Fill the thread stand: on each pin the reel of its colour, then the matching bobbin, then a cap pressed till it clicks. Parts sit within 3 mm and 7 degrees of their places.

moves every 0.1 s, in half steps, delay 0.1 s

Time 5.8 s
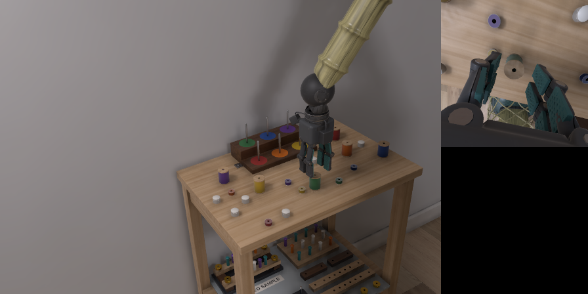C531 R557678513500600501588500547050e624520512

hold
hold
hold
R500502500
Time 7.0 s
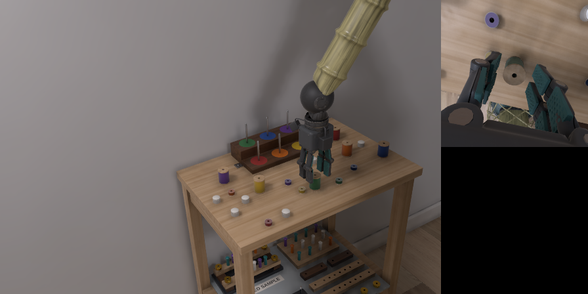C531 R557683513500600500588500547050e620523512

R500510500
R500510500
R500510500
R500508500
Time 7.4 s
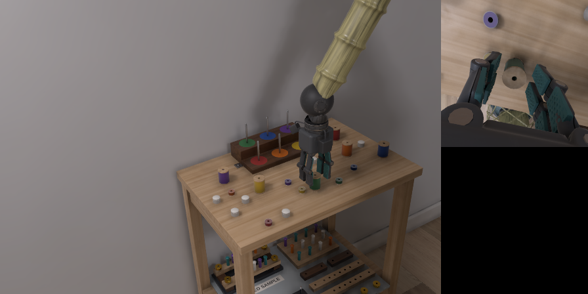C531 R557685513500600500588500547050e619524512

hold
hold
R500500500500500500477
hold
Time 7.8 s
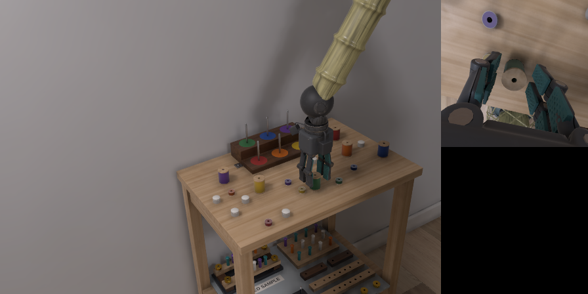C531 R557686513500600500588500547050e618525512

hold
hold
hold
R499500499500500500493
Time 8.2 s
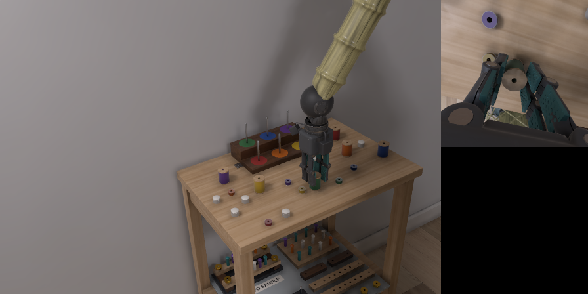C531 R557686513500600500588500547031e618525512

hold
R501500499500500500504
hold
hold
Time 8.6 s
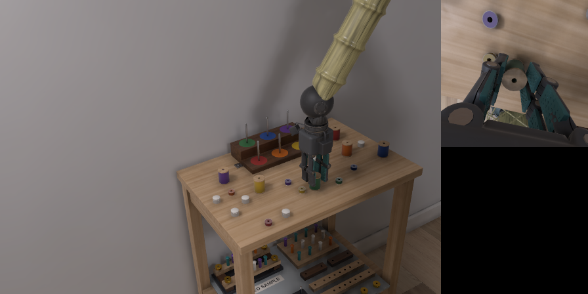C531 R557686513500600500588500547031e618525512

hold
hold
R497486503
R492470508
R475452528
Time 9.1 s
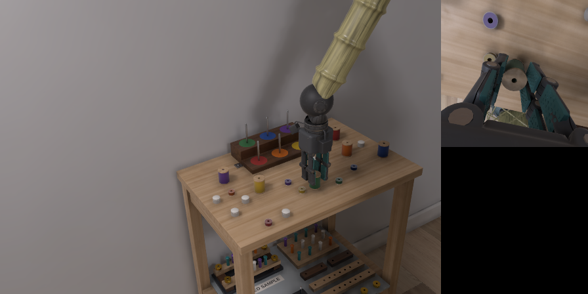C531 R556684514500600500588500547031e619525512

R458442548e533496535
R443442562
R438448568
R436450569
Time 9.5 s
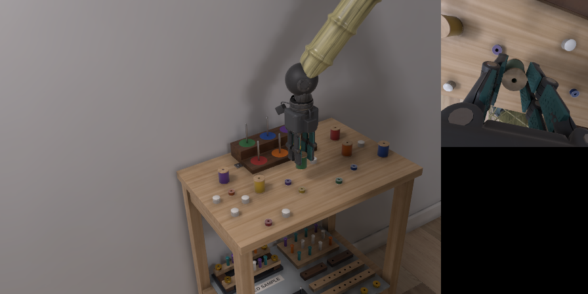C531 R546672525500600500588500547031e625523518

R435450571
R435452571e499528530
R434454572
R435454574
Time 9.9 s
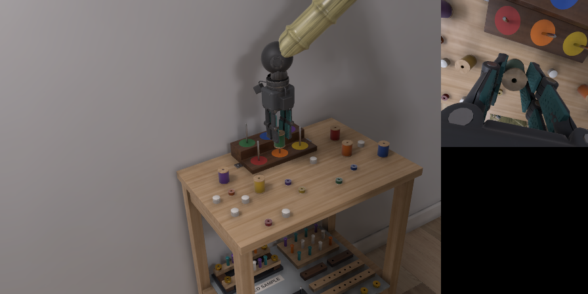C531 R532662540501600500588500547031e625528524

R434456572
R432458571
R434464569e473548518
R445480561
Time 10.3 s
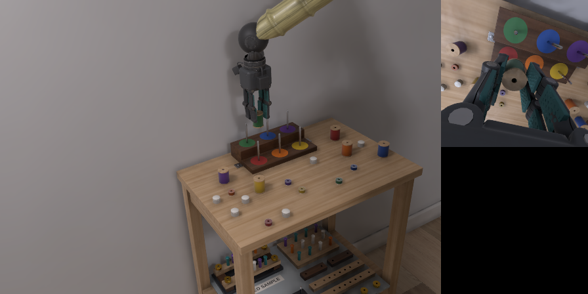C531 R518652556501600500588499547031e621536528

R459498547
R477510525
R493516507
R499510499
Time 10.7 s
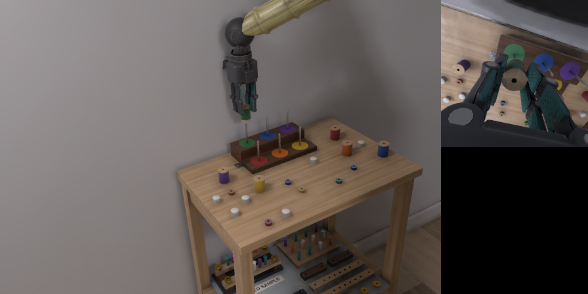C531 R510652564500600500588500547031e615546531

R500504497
hold
hold
R501504499
R501508499
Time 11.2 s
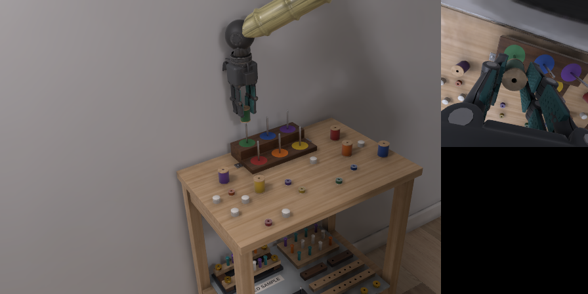C531 R510653564500600500588500547031e615546531

R501514499
R499518499
R499522499
R500524500
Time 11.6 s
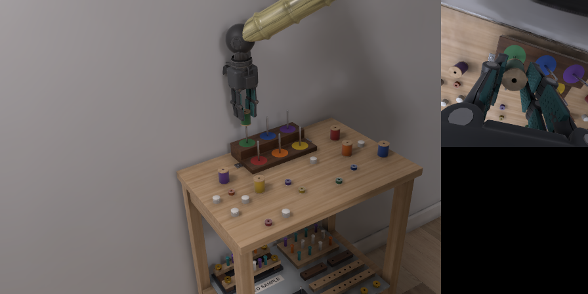C531 R510656564500600500588500547031e614547531

R500534500
R500544500
R500552500
R501554499e493528513
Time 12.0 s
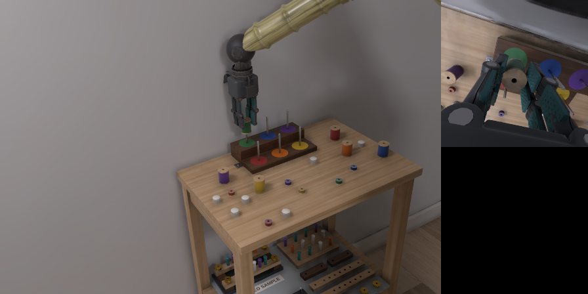C531 R510666564500600500588499547031e612552532

R501542499
R500528500
R500516500
R500508500
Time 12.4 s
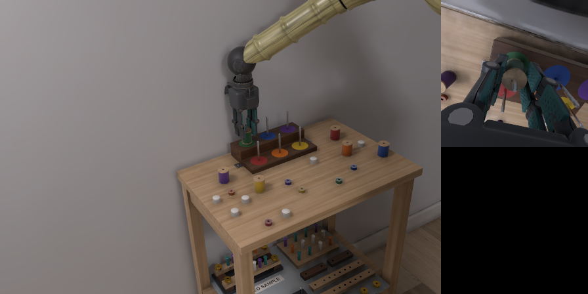C531 R510673564500600500588500547031e611556534

R500504500
hold
hold
R500502500500500500519
hold
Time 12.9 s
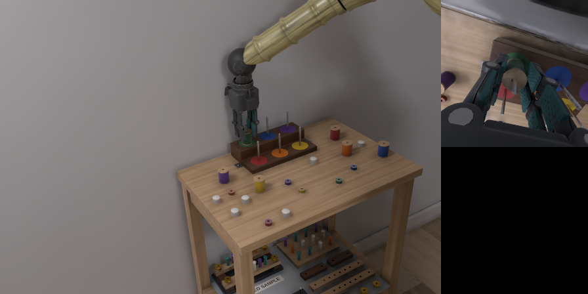C531 R510673564500600500588500547031e610557534

hold
hold
hold
hold
R501482499
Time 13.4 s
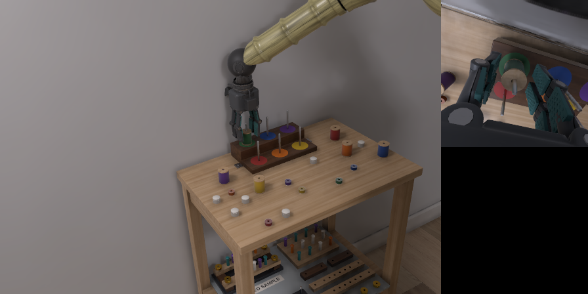C531 R510674564500600500588500547050e610557534

R500462497
R496438490
R489428480
R476446456
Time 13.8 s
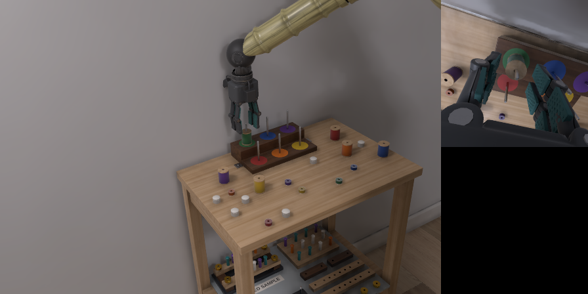C531 R510664563500600500588500547050e612552532

R463476432e479490467
R453512417
R449534412
R451550411
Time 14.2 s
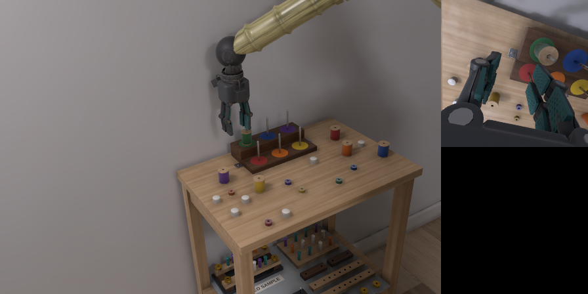C531 R502661548500600500588500547050e608549525

R452556415
R460560426
R469558443e465538479
R483546469
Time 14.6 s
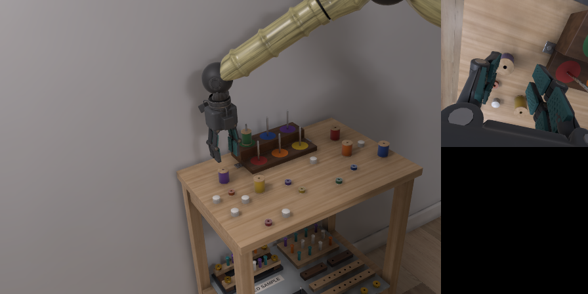C531 R491675529501600501588499547050e595558515

R494528489
R500512497
hold
hold
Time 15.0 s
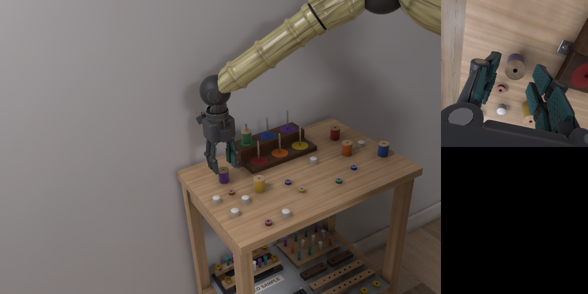C531 R491679528500600500588500547050e593561514

hold
R501500501
R501504501
R500508503
R500510503
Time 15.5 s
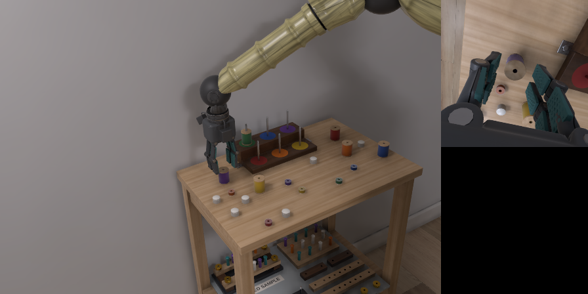C531 R491680528500600500588500547050e593561515

R500510503
R500510500
R500510500
R500510500
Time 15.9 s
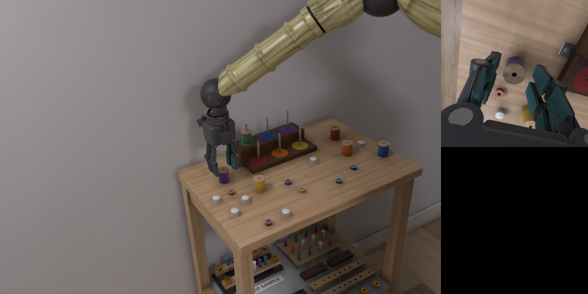C531 R491682529500600500588500547050e593562515

R500510500
R501510499
R501510499
R500510500
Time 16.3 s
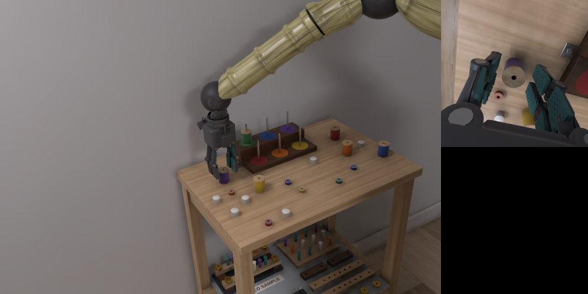C531 R491684529500600500588500547050e592564515

R500510500
hold
hold
R499498499500500500476
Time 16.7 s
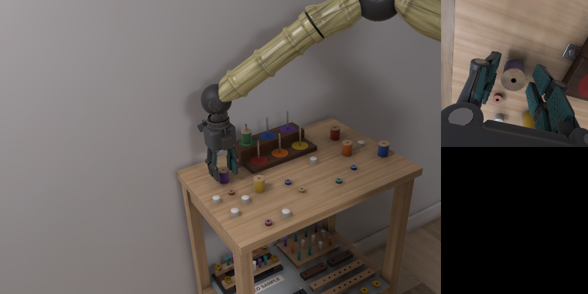C531 R491686529500600500588500547050e592565515

R499500499
hold
hold
hold
R500500500500500500493
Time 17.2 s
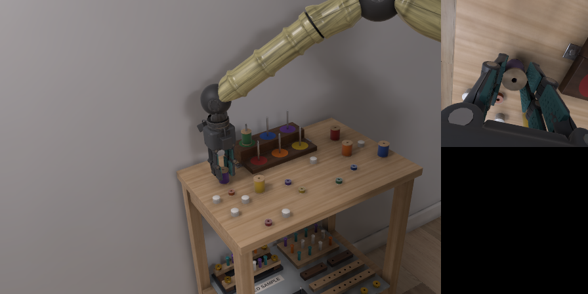C531 R490686529500600500588500547031e592565515

R500500500500500500504
hold
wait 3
R501486501
R504468504
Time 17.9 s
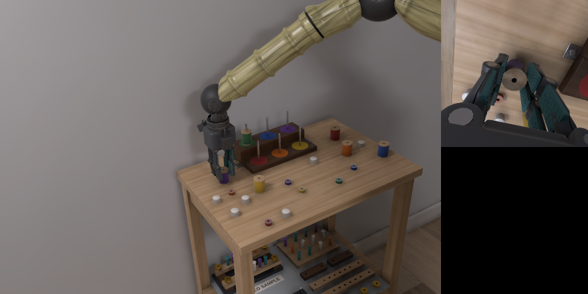C531 R490686529500600500588500547030e592565515

R517440514
R534426528
R548424548e555440533
R559436559e564446541
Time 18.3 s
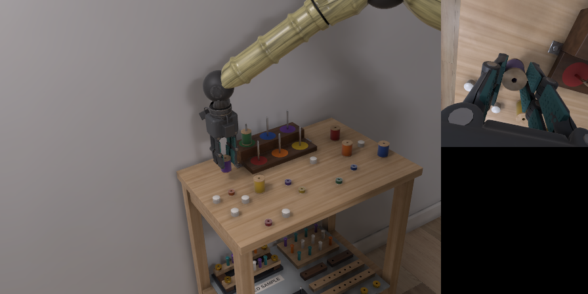C531 R495673533500600501588500547030e600553518

R568448568e565450542
R572454569e564456541
R572458569
R574462571
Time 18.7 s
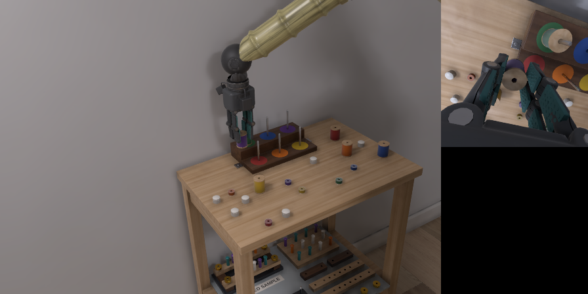C531 R510662548500600500588500547030e614543527

R572464572
R572464572e566472538
R575466572
R575466572
